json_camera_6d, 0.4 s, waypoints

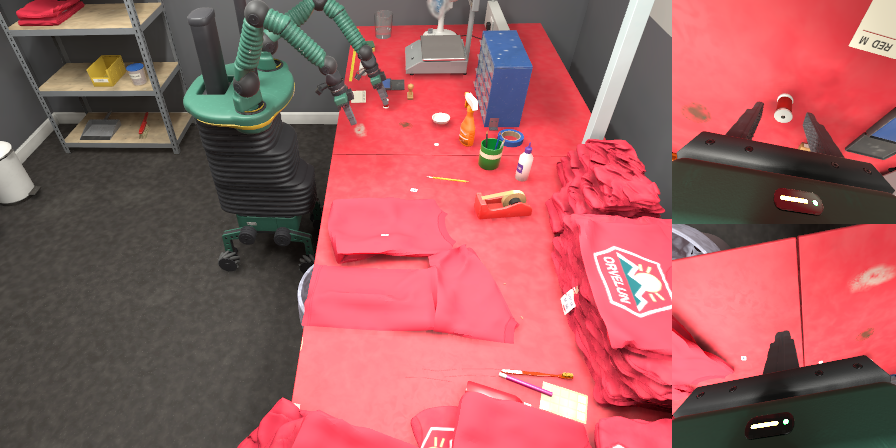R 71 -424 2036, 39 68 62, 2 -68 73, 0. L 248 -629 2478, 42 68 60, 4 -67 74, 65. Base. Camera 1275, -5 -73 -68
{"right": {"position": [0.071, -0.424, 2.036], "rotation": [-0.920, 0.276, 0.277, 0.017, -0.679, 0.734], "gripper": 0.000}, "left": {"position": [0.248, -0.629, 2.478], "rotation": [-0.904, 0.290, 0.313, 0.038, -0.675, 0.737], "gripper": 0.065}, "base": [0.000, 0.000, 0.000]}

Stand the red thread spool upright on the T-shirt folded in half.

{"right": {"position": [0.071, -0.424, 2.037], "rotation": [-0.920, 0.276, 0.277, 0.017, -0.679, 0.734], "gripper": 0.000}, "left": {"position": [0.253, -0.613, 2.492], "rotation": [-0.905, 0.290, 0.312, 0.038, -0.675, 0.737], "gripper": 0.065}, "base": [0.000, 0.000, 0.000]}
